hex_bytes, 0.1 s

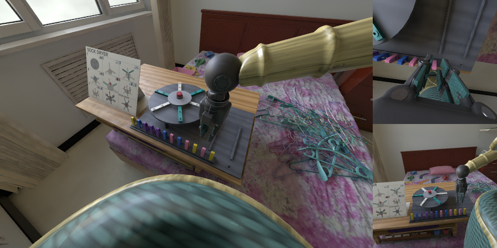R 84 376 280, -1 100 1, 82 1 -57, 21. Camera 524, 0 76 65, 100 0 0

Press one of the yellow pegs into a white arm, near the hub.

79A88E8798007F279AD08
